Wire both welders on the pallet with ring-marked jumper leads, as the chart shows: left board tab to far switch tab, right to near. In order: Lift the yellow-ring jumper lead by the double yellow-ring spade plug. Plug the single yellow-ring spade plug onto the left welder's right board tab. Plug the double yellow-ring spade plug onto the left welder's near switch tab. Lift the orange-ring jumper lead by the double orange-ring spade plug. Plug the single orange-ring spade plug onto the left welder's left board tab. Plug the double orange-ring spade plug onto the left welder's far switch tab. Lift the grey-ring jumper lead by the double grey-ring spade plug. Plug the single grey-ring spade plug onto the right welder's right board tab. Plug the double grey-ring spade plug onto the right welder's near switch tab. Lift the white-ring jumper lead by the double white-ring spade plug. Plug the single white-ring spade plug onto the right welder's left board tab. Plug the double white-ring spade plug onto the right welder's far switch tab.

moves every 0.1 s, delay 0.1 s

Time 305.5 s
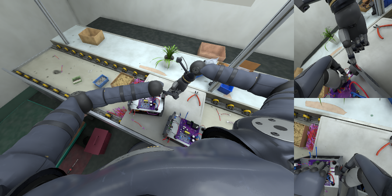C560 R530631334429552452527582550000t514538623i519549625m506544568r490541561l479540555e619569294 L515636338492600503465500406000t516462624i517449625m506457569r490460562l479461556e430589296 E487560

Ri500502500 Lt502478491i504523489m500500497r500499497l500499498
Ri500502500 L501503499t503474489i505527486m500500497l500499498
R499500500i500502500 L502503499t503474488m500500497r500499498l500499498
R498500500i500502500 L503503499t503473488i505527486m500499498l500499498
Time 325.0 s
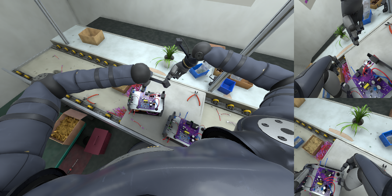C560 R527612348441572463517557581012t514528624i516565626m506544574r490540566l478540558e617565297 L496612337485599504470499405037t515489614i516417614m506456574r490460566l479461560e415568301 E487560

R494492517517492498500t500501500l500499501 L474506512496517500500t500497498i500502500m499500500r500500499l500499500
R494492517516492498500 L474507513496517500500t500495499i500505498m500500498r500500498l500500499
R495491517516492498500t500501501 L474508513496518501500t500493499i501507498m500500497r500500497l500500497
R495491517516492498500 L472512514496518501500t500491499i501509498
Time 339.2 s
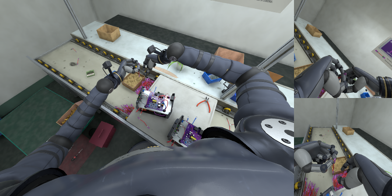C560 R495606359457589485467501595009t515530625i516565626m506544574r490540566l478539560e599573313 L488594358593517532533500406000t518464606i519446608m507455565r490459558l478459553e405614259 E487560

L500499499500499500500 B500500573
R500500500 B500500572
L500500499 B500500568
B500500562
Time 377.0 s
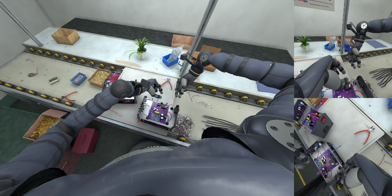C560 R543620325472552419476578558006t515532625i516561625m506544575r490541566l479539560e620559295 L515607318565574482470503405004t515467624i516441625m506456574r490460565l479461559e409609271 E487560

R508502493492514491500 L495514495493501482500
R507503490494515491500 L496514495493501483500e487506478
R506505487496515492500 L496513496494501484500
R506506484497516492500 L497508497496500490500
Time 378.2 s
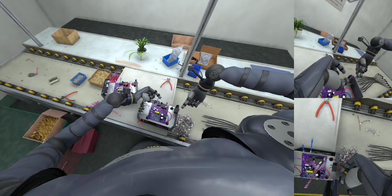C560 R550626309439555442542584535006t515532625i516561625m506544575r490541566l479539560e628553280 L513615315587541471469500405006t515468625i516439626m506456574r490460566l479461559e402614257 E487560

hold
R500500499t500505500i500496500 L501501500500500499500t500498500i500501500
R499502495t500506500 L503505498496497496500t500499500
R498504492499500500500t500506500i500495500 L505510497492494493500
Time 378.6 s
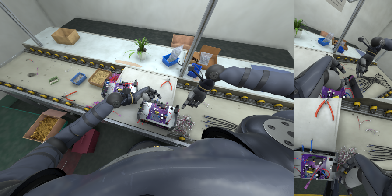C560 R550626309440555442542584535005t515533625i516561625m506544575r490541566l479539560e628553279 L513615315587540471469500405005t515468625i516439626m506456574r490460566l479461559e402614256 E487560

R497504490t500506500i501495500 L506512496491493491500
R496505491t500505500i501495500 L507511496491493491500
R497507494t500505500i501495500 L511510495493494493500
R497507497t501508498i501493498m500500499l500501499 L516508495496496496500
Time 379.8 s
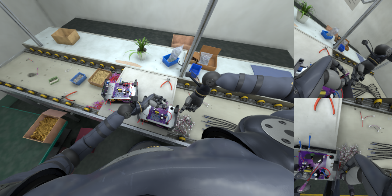C560 R547631305440554442542584535000t514542624i516553625m506544569r490541561l479540555e628555280 L524622312595521478480488403004t515467625i516440626m506456574r490460566l479461559e414624245 E487560

Lt500495500i500505500
Rl500500501 L499499500t500495500i501506500
Rt501504499i501497499 Lt500495500i501506500
Lt500495498i501506498
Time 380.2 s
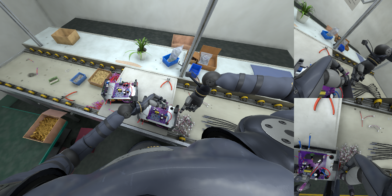C560 R547631305440554442542584535000t514542624i517553626m506544568r490541560l479540554e628555280 L523622312595521478480488403000t515462625i516444626m506456574r490460566l479461559e414624245 E487560

Rm500500501 Lt500489496i501511496m500500498r500500499l500500499
Lt501484495i502514495m500500497r500500497l501500497
Rt500504498 Lt501483495m500500497
L500500500501500501500t501481494i502513495m500500497r500500497l501499497
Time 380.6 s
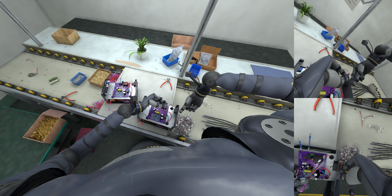C560 R547631305440554442542584535000t515542624i518553626m506544568r490541560l478540555e628555280 L523622312595521478480488403000t515463625i517449625m506456573r490460564l479461558e413624245 E487560

L502501500503501507500t502480495m500500497r500500497
L504501499505502513500i502513495m500500497l500500498
L505502500506502516500m500500497r500500497l500500498
R499500500 L504502500506502516500
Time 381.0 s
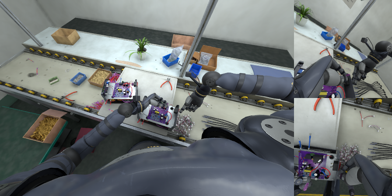C560 R547631305440554442542584535000t514542623i518553626m506544568r490541560l478540555e628555280 L524622311592532478480490402000t514461626i516447626m506456569r490460561l479460555e415624247 E487560

L504502500506502516500i503516494m500500497r500499497l500499498
L504502500507502517500
L505502499507502517500m500500497l500499498
L506503499506502516500m500499498r500499499
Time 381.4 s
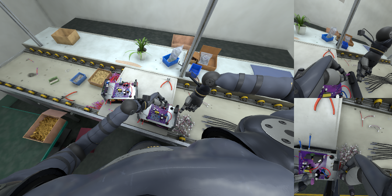C560 R547631305440554442542584535000t514542623i518553626m506544568r490541560l478540555e628555280 L525624312581555480479495402000t514460626i517446626m506456565r490459558l479459552e419623252 E487560

R499500500 L505502499506502516500
L505502499506503517500
L505503500507503516500m500499499r499499499l500499500
Rt500503499 L505504500507502516500
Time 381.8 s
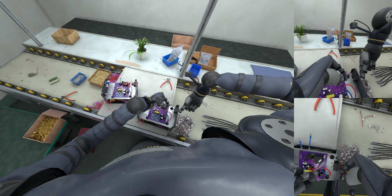C560 R547631305440554442542584535000t514542623i518553626m506544568r490541560l478540555e628555281 L527626311564575483477499403000t514460626i517446626m506455563r490458557l478459551e425622260 E487560

Ri500497499 L505504499506502516500
L505504499506502517500
R499500500 L505505500507502517500e515490520
L505506500507502516500
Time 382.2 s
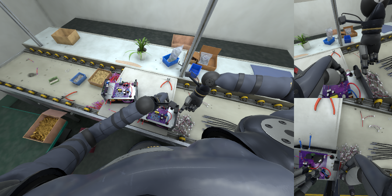C560 R547631305440554442542584535000t514542624i517553626m506544568r490541560l478540555e628555281 L528628311543590490473502404000t514460626i517446626m506454562r490458556l478458551e431619267 E487560

L505506499506502516500
L506506499506502516500e516486521
L506506499506502516500e514480527
R499499500 L505507500506502516500e513478526
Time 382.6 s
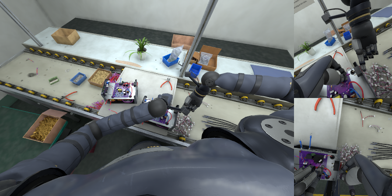C560 R547631305440554442542584535000t514542624i517553626m506544568r490541560l478540555e628555281 L530631312519598499470505405000t514460626i517446626m506454562r490458556l478458551e438614275 E487560

L504511500505502512500e510483519
L503513499503501507500e506491509
R499500500500501499500 L501509499
hold
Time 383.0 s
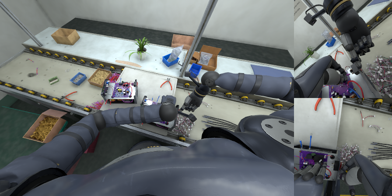C560 R546631305440554441542584535000t514542624i517553626m506544568r490541560l478540555e628555281 L531636312501600506466506406000t514460626i517446626m506454562r490458556l478458551e442607283 E487560

R500500499500500500500
hold
R500500500
L500500499
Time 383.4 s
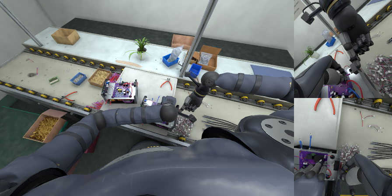C560 R546631305440554442542584534000t514542624i517553626m506544568r490541560l478540555e628555281 L531637312501600506466506406000t514460626i517446626m506454562r490458556l478458551e443607283 E487560

L501499498501496502500
R500501500 L502498497502492503500
L503499497502492503500
R500501500 L502500497502494502500
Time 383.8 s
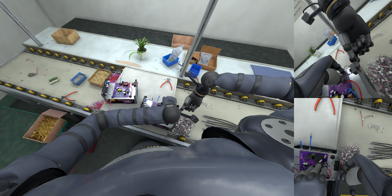C560 R546631305440554442542584534000t514542624i517553626m506544568r490541560l478540555e628555281 L531637311499600507470506405000t514460626i517446626m506454562r490458556l478458551e446607283 E487560

hold
hold
hold
hold
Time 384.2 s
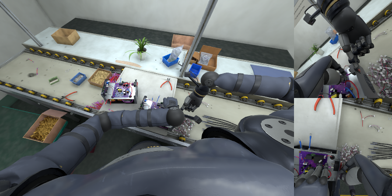C560 R546632305439554442542584534000t514542624i517553626m506544568r490541560l478540555e628555281 L532637310496600509477508403000t514460626i517446626m506454562r490458556l478458551e448608282 E487560

hold
L501500501
hold
hold
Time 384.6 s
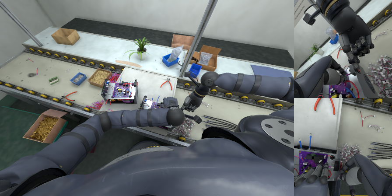C560 R546632305439554442542584534000t514542624i517553626m506544568r490541560l478540555e627555281 L532637311496600509477508403000t514460626i517446626m506454562r490458556l478458551e448608282 E487560

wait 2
L500501499
L501501499
R499500500 L501500499
hold
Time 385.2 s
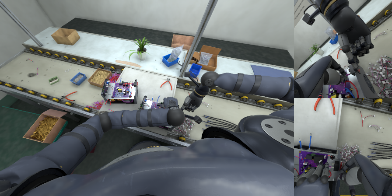C560 R546632305439554442542584534000t514542624i517553626m506544568r490541560l478540555e628555281 L532637311496600509477508403000t514460626i517446626m506454562r490458556l478458551e449608282 E487560

hold
hold
L501500499500498501500
L502500498501496502500
L502500498501496502500e509496503
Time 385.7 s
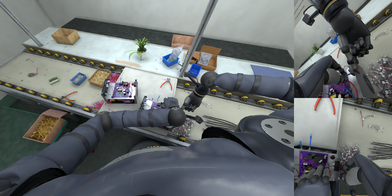C560 R546632305440554442542584534000t514542624i517553626m506544568r490541560l478540555e628555281 L533637310495599509479508403000t514460626i517446626m506454562r490458556l478458551e450608282 E487560

L502500498500496502500
L501499499500498502500e505495504
hold
Ri501498499
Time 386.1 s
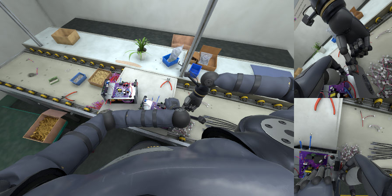C560 R546632305439554442542584534000t514542624i517553626m506544568r490541560l478540555e627556281 L533636310492599510482508402000t514460626i517446626m506454562r490458556l478458551e453606283 E487560

hold
hold
L500500500e500498503
R499500500 L501500500e500495505
L501500500e500496504
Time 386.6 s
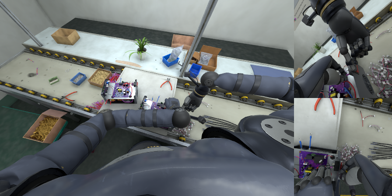C560 R546632305439554442542584534000t514542624i518553625m506544568r490541560l478540555e627556281 L533636310492599509483508402000t514460626i517446626m506454562r490458556l478458551e453605284 E487560

Ri500497499
hold
hold
L501500500
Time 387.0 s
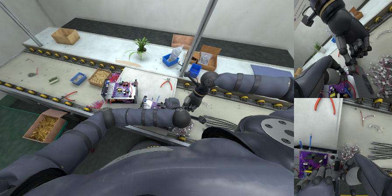C560 R546632305440554442542584534000t514542623i518553625m506544568r490541560l478540555e627556281 L533636310492599510483508402000t514460626i517446626m506454562r490458556l478458551e453604285 E487560

R499500500
L501500499
hold
Rt501504499
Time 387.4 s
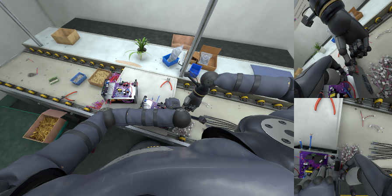C560 R546632305439554442542584534000t514542623i518553625m506544568r490541560l478540555e627556282 L534636310491599510483508402000t513460626i517446626m506454562r490458556l478458551e453604285 E487560

L500500500
Rt501511496i501490496 Lr500499500
Rt501513495i501487495m500500497r500501498l500501498 Lt502488496i501511496m500501503r500500502l501501501
L500499501t502497497i500503498m500501506r500501504l501502505
Rt502514496i502486495m500500497r500501497l501501498 Lt502503498i499497499m500501509r500501506
Rt503517494i503483493m500501497l500501498 L499499501t502503498i499496499m500500506r500501504
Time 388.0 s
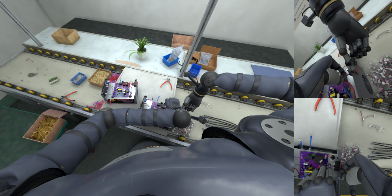C560 R546632305439554442542584534000t513543623i517553625m506544566r490542559l478541553e627556282 L534636310492599509482508402000t513461626i516446626m506455566r490458558l478459553e453604285 E487560

Rt503519492i503480491r500501498 L497499502i499496500l500500502
Rt504522490i504477489 L495499502m500500502r500500502l500500502
Rt505525489i505474488 L495500502t501500500i500499500r500500502
Rt506527487i506472485 L495501501r500500502l500500502
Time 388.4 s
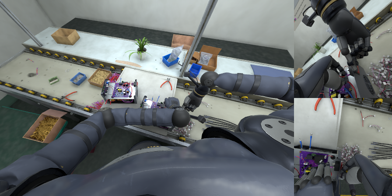C560 R546632305439554442542584534000t512545623i517552625m506545563r490543556l478542551e627556282 L533636310492599510482508402001t515465624i516442625m506456572r490459563l478460557e452604285 E487560

Rt506523489i505476488m500501498r499501498l500501499 L497502501t500500501m500501501r500500502
Rt505514494i504485493m500501497l500501498 L499502500
Rt504504498i502494498r500501498 Lr500501501l501501501
Rt502499499i497498499m500499500r500499500l501500500 Lt499501500
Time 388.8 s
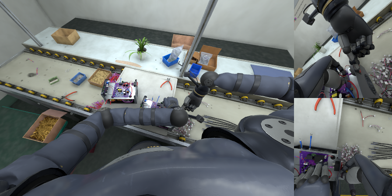C560 R546632305440554442543584534000t512546623i520552626m506546561r490544555l478543550e627556282 L532636311492599510482508402000t515463624i516442625m506456574r490459565l478460559e451604285 E487560

Ri495504501m500499503r500499502l501499502
Rm500499505r500498504l501498503
Rt505497501i500502501m500499505r500499504l501498503
Rr500499503l501499503 Lt501499500
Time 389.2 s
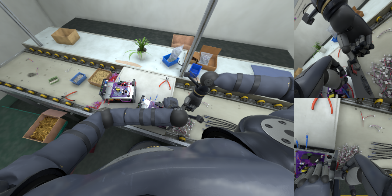C560 R546632305440554442542584534000t509547621i519548624m506545564r490543557l478542552e628556282 L532637311492599509482508402000t514465624i516442625m506457574r490460566l479461560e451605285 E487560

Ri500503501m500500502
L499499501
R500501500t504497501m500500501r500500501 L499498502
R500502500i500503502 L497498503
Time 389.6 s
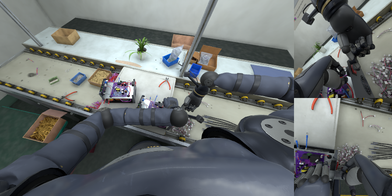C560 R546632305439554442542584534000t509547621i519549624m506544567r490542560l479540554e627556282 L532637311492599509482508402000t515465624i516442625m506457574r490460566l479461560e451604285 E487560

R500502500t504497501i501503502 L495499503
R500502500 L493499503
L493500502
L495501501
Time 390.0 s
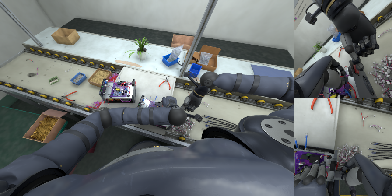C560 R546632305439554442542584534000t510545621i520550626m506544568r490542560l479540555e627556282 L530636312492599510482508402000t515465625i516442625m506457574r490460566l479461560e449604286 E487560

L497502501
hold
hold
hold
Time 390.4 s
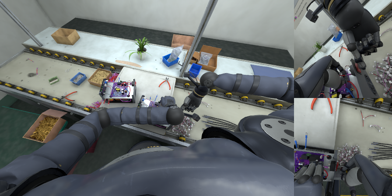C560 R546632305439554442542584534000t511544621i520551626m506544568r490542560l479540555e627556282 L528637312492599510482508402000t515464624i516442625m506457574r490460566l479461560e448605286 E487560

hold
L500499500t499495500i500504500
hold
L500499500t500495500i501504500
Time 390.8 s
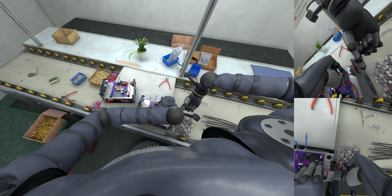C560 R546632305439554442542584534000t511544621i520551626m506544568r490542560l479540555e627556282 L528636312492599509482508402000t515462625i516444625m506457574r490460566l479461560e448605286 E487560

Lt500500499i500505500
hold
Lt500500499i501507498
Lt501497499i501504499
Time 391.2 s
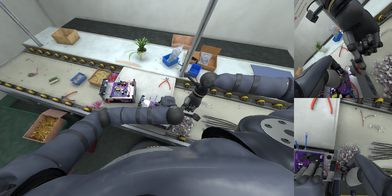C560 R546632305439554442542584534000t511544621i520551626m506544568r490542560l479540555e627556282 L528636312492599510482508402000t514463625i516447626m506457574r490460566l479461560e448604286 E487560

Lt501492498i501507498m500500499r500500499l500500499
Lt501490497i501509497m500500497r500500497l500500497
L500500499l501500497
Lm500500497r500500497
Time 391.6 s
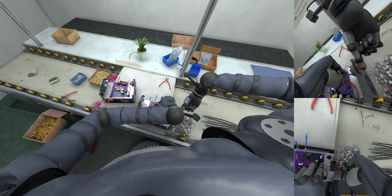C560 R546632305440554442542584534000t511544621i520551626m506544568r490542560l479540555e627556282 L528636312492599510482508402000t515463624i517449626m506457572r490460565l479461558e448604286 E487560

L500500498m500500497r500500497l501499497
Lt501491497m500500497
Lt501490497i501508497m500500497r500500497l500500498
Lm500500497r500499497l500500498
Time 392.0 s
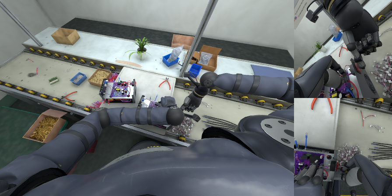C560 R546632305440554442542584534000t511544621i520551626m506544568r490542560l479540555e627556282 L528636312492599509482508402000t515462624i517449625m506457569r490460561l479460555e448605285 E487560

Lt501491497m500500497
Lr500499498l500499498
Lm500499498r500499499
Lr500499499l500499499
Lr500499499
L500500500t501490497i502509497l500499499
L499500500m500499499r499499499
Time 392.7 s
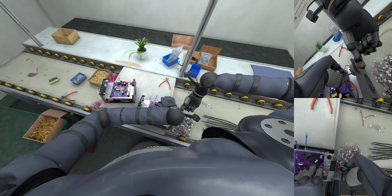C560 R546632305440554442542584534000t511544621i520551626m506544568r490542560l479540555e627556282 L528636312492599509482508402000t515462624i517449625m506455564r490458557l478459552e448605285 E487560

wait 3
Rt503500500
hold
Ri499500500
hold
hold
L501500499500498500500t501489496i501510496
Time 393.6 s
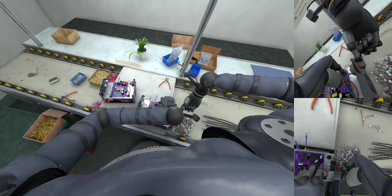C560 R546632305439554442542584534000t511544621i519551626m506544568r490542560l479540555e627556282 L528636312492599510482508402000t516462624i518450625m506455563r489457556l478458551e447605285 E487560

L502500498500496500500
Ri500501500 L503500498500495500500t500488496
L505500498500495500500
R500499500 L505500498500496500500t501487496i502513495
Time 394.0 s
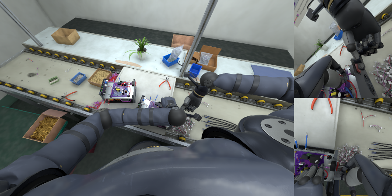C560 R546632305440554442542584534000t511544621i519550625m506544568r490542560l479540555e627556282 L529637311491599509488508401000t515461624i517449625m506455563r489457556l478458551e450605285 E487560

Rt502500500 L505500498500497500500t501485495i502515494
L504500499
L504500499
Ri501503501 Lt501487496i502512495
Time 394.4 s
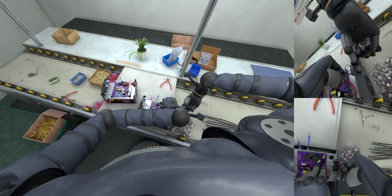C560 R546632305439554442542584534000t510543621i519549625m506544568r490542560l479540555e627556282 L530637311491599509492508401000t515461624i517450625m506455563r489457556l478458551e453606284 E487560

Lt501490496i502510496
hold
hold
Lt501489497i502511496e499497503
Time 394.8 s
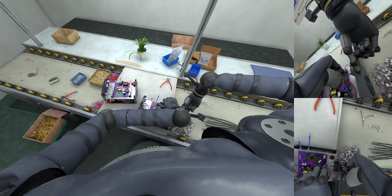C560 R546632305440554442542584534000t511543621i520550625m506544568r490542560l479540555e627556282 L531637311491599509492508401000t515461624i517450625m506455563r489457556l478458551e453606284 E487560

Le499492508
Lt500488496e499487512
Lt500487496i501512495e499486512
R499500500 L502500500t500486495i501514494
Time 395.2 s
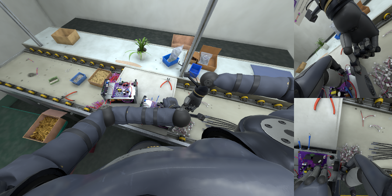C560 R546632305440554442542584534000t511543621i520550626m506544568r490542560l479540555e627556282 L531637311491599509492508401000t516461624i518450625m506455563r489457556l478458551e453602287 E487560

Ri499501500 L503500499i502513495
R498500500 L503499499
R497500501 L504499498t502484494i503516493
L505499498t501481492i501519491
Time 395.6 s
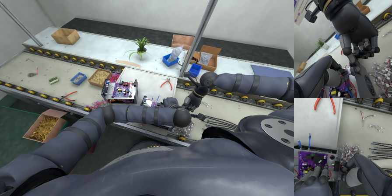C560 R546632305440555442543584534000t510543621i519550625m506544568r490542560l479540555e627556282 L531637311490599509492508401000t516460624i520449626m506455563r489457556l478458551e454600288 E487560

Lt502479491i502522489
Ri501502501 Lt504477490i505524488
Lt504475489i505526487
Lt504474488i505527486e501497502
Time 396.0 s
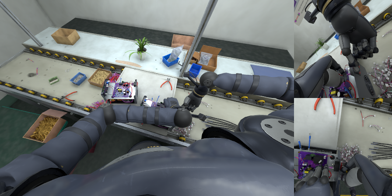C560 R546632305440555442543584534000t510543621i519550625m506544568r490542560l479540555e627556282 L532637310490599509492508401000t514459624i517450625m506455563r489457556l478458551e454600288 E487560

Li506528485e501492506
Lt505473487e501488509
Le502485511
L503499498e502488509
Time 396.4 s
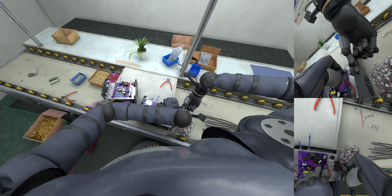C560 R546632305440555442543584534000t511543621i520550626m506544568r490542560l479540555e627556282 L532637311490599509492508401000t513458623i517450625m506455563r489457556l478458551e454597291 E487560

L503499497e502495503
R496500501 L504499496e503497501
R495500501i500501500 L506499496e505495502
Le505495502
